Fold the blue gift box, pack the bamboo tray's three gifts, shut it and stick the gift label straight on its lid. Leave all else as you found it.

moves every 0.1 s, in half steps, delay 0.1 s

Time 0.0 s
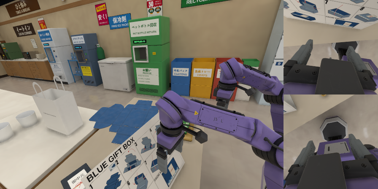C525 R589597383500600500567500574094e662583394 L517604330500600500567500574094e592585319

hold
R500498500 L500498500
R500494500e500494500 L500492500e500494500
R500486500e500486500 L500486500e500486500
R500476500e500476500 L500476500e502476501
R500468500e500466500 L500468500e502468501
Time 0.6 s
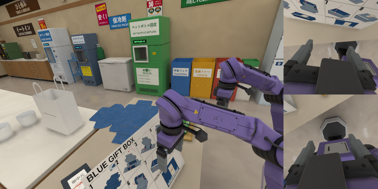C525 R589596383500600500567500574094e662583394 L517603330500600500567500574094e592585319

R500460500e500458500 L500460500e502458501
R500452500e500450500 L500452500e500450500
R500442500e498446499 L500444500e499446498
R500434500e495444495 L502434501e497442495
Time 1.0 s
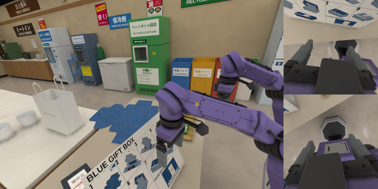C525 R589589383500600500567500574094e662577394 L517596330500600500567500574094e592579319

R500430500e494444492 L502430501e494440492
R500434500e496444493 L500432500e496440493
R502438501e499442498 L500440500e497442497
R500442500e500442500 L500444500e500444500
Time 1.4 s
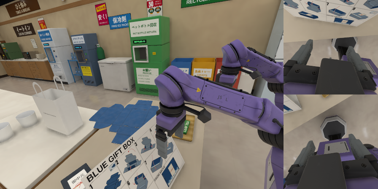C525 R589579383500600500567500574094e661568393 L517585330500600500567500574094e592569318

R500444500e502442501 L500444500e501444502
R500444500e502442501 L500444500e499444502
R500442500e500442500 L500442500e500442500
R500440500e500442500 L500440500e501442498
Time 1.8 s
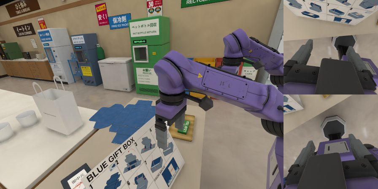C525 R589570383500600500567500574094e661558392 L517576330500600500567500574094e591560318

R500442500e499442502 L500442500e500442500
R500442500e500442500 L500442500e500442500
R500444500e502442501 L500444500e501442502
R500442500e500442500 L500442500e500442500
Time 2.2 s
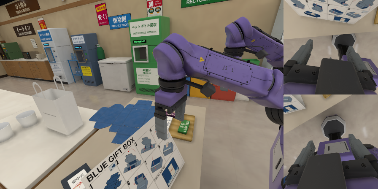C525 R589560383500600500567500574094e661549392 L517567330500600500567500574094e591551318

R500442500e500442500 L500442500e500442500
R502440501e500442500 L500440500e499442498
R502442501e500442500 L500440500e500442500
R500442500e500442500 L500442500e502442501
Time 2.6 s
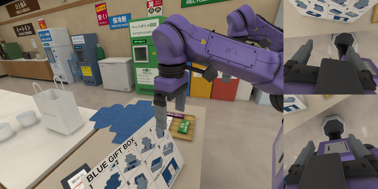C525 R589551383500600500567500574094e661540392 L517558330500600500567500574094e591541318

R500440500e500442500 L502442501e500442500
R500442500e500442500 L502444501e502442501
R500444500e502442501 L500444500e502444501
R500442500e500442500 L500442500e500444500
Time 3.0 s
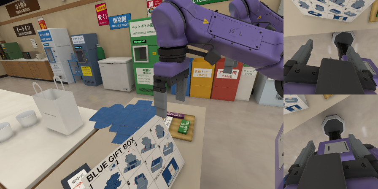C525 R589542383500600500567500574094e661531392 L517549330500600500567500574094e591532318

R500444500e502442501 L500442500e499444502
R500442500e500442500 L500442500e500442500
R500442500e500442500 L500442500e500442500
R500440500e500442500 L500440500e501442498
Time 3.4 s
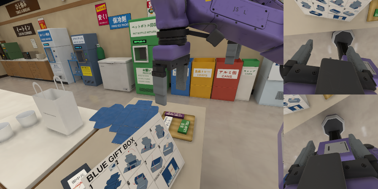C525 R589533383500600500567500574094e661522392 L517539330500600500567500574094e591523318

R500440500e500442500 L500440500e501442498
R500442500e500442500 L500442500e500442500
R500444500e502442501 L500444500e502442501
R500442500e500442500 L500442500e502442501
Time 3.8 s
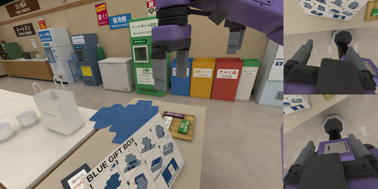C525 R589523383500600500567500574094e661512392 L517530330500600500567500574094e591514318

R502442501e502442501 L500442500e500442500
R502442499e500442500 L502442501e500444500
R502444499e501444502 L502444501e501444502
R500444500e500444500 L500444500e500444500
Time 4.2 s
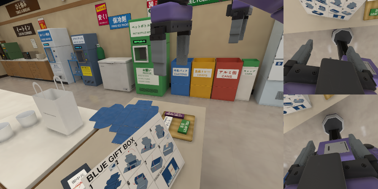C525 R589514383500600500567500574094e661503392 L517521330500600500567500574094e591505318

R500444500e500444500 L500444500e500444500
R500444500e500444500 L500444500e500444500
R500448500e501444502 L500448500e503444503
R500454500e504444507 L500454500e506446508
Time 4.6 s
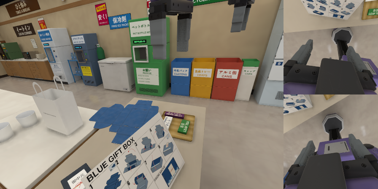C525 R589505383500600500567500574094e661494392 L517512330500600500567500574094e591496318

R500462500e506450510 L500462500e506454510
R500472500e504462507 L500472500e504464507
R500480500e501476502 L500480500e503478503
hold
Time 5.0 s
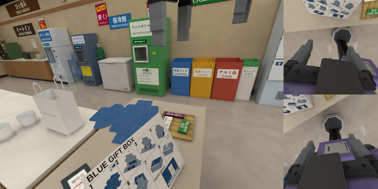C525 R589499383500600500567500574094e662486394 L517506330500600500567500574094e592488319

hold
hold
hold
hold
R501500502
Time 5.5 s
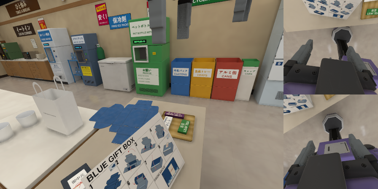C525 R589499383500600500567500574094e662484394 L517505330500600500567500574094e592487319

R501506511500502500500
R500518529499506498500
R500540558497512495500
R501568594498518493500
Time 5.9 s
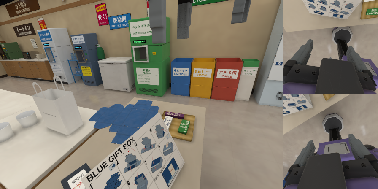C525 R589500386501600500568500573094e662485395 L517505330500600500567500574094e592487319

R502600627498522493500e531514577
R507632654500522494500e541522592
R516664666499520496500e548530603
R526690667501512496500
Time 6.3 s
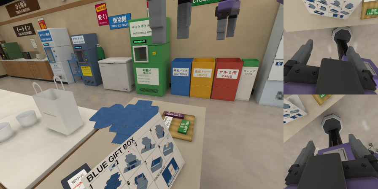C525 R590516405504600498576498565094e667486406 L517505330500600500567500574094e592487319

R537710658504502499500
R547720636506492502500
R553716608505484505500
R554698575502478507500e559560579
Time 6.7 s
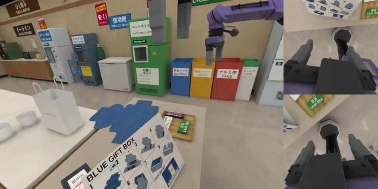C525 R596550430505600499577496563094e675494423 L517505330500600500567500574094e592487319

R549668547502476509500e552552560
R539630523500478508500
R527586507500484506500
R516548502 L501500498
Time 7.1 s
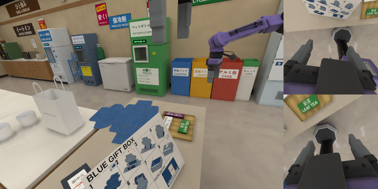C525 R603576438501600500569499572094e684503435 L517505330500600500567500574094e592487319

hold
R502506501500498500500
hold
hold
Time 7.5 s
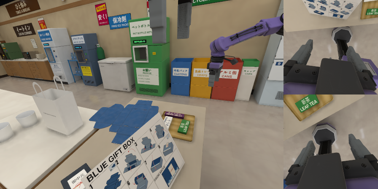C525 R604580438500600500567500574094e686505437 L517505330500600500567500574094e592487319

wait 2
L501506498499502498500
L501518498495504495500e495500496
L501534496489508487500e490498493
L503550497484514481500e485498487
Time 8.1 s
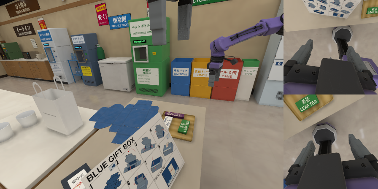C525 R605580438500600500567500574094e686505437 L517507330502600499568500573094e592487319

L505564495478522475500e480496484
L510574494472530474500e476498481
L514580496467538470500e475496478
L519582499462546471500e472498475
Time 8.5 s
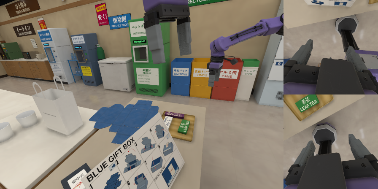C525 R604580438500600500567500574094e686505437 L518517329514598485576499565094e589486317

L520582503460552472500e469496471
L520580512461558477500e463498467
L517584519463554484500e455500461
L514598531469546493500e442506455
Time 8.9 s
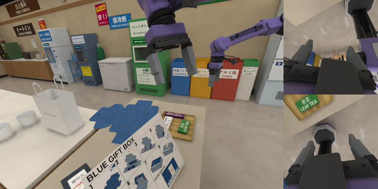C525 R604580438500600500567500574094e686505437 L521530330520589460591498541094e585486312

L513620543479526509500e426512446
L514644556494506523500e411524440
L521658568511484534500e401534431
L532660579529466539500e396546427
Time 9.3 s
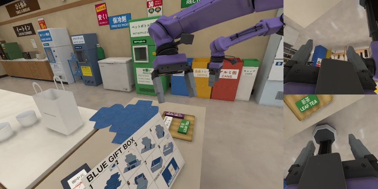C525 R604580438500600500567500574094e686505437 L524550337511584447596506529094e574487305

R501500498 L542646588544454537500e401554425
L549622592553450533500e411560425
L551592593557450526500e422560429
L549562586557452518500e437556435
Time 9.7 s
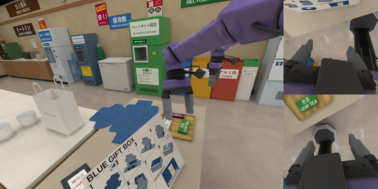C525 R604580438500600500567500574094e686505437 L530573350502595467584516552094e558495294

L543538576553458511500e451550443
L533522559544468506500e465540455
L524510542531478502500e476528468
L514504525518486501500
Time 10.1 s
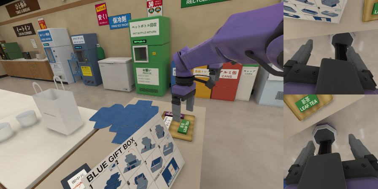C525 R605580438500600500567500574094e686505437 L536580362500600494570504571094e550503285

hold
hold
hold
hold
hold
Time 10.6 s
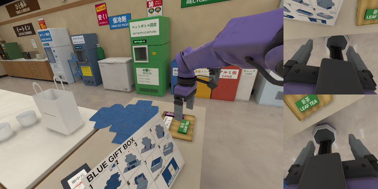C525 R605580438500600500567500574094e686505437 L538580364500600500567500575094e548505283

B503500494
B511500481
B520499464
R500504508 B529499449
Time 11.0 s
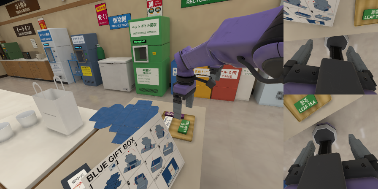C525 R607579441500600500569500572094e687505437 L538580369499600501569500572094e546505287

L497504512498502499500 B535498439
B538498433
B538498432
R504498499 L504498499500500500500 B536498437
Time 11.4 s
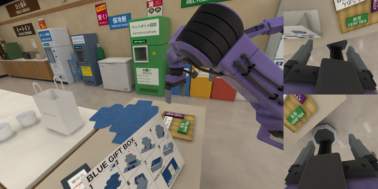C525 R619580461500600500582500558094e697505440 L537580403500600500582500558094e531505317

B531498445
B523499459
R499498496 L501498496 B514499476
R498496493 B506500493
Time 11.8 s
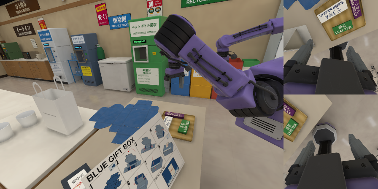C525 R632581474500600499589500545094e706505442 L542580429500600499589500545094e523505348

L497496489 B507500509
R498496493 B514500524
R494500500 B525500538
L492506508 B534501550
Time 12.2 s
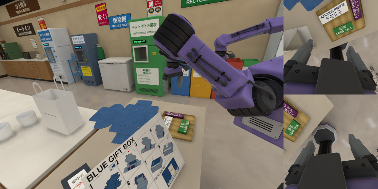C525 R625579475500600501588500548094e703505447 L538579427499600500588500548094e521505349

B541502561
R493504504 L493504502 B545503569
R495498496 B549503573
B550503574
